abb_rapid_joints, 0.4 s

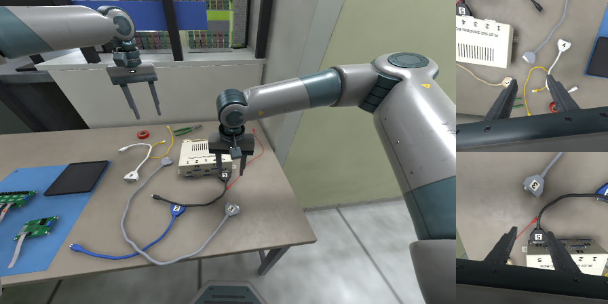R joints 105 17 -99 117 -86 81 -79, 497 -1 913, 11 0 -99, 4 100 0, 64. L joints 122 40 -113 84 112 -92 64, 656 314 1053, 0 3 -100, -43 90 2, 64. Torso joints 607. Base. Camera 139 3 1338, 73 1 -68, 2 -100 0
T_ROB_R: MoveAbsJ [104.9,17.4,-98.7,116.9,-85.6,80.8,-79.1], vmax, fine, tool0;
T_ROB_R: g_MoveTo 63.9;
T_ROB_L: MoveAbsJ [121.6,40.4,-112.6,84.0,112.1,-92.4,64.5], vmax, fine, tool0;
T_ROB_L: g_MoveTo 63.5;
Set_torso [606.8];
Set_base [0.0,0.0,0.0];

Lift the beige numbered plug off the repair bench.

T_ROB_R: MoveAbsJ [106.9,20.5,-99.3,129.5,-84.5,81.2,-50.7], vmax, fine, tool0;
T_ROB_L: MoveAbsJ [118.9,36.0,-116.1,80.2,111.7,-87.6,83.3], vmax, fine, tool0;
Set_torso [608.7];
Set_base [-0.1,0.1,0.0];
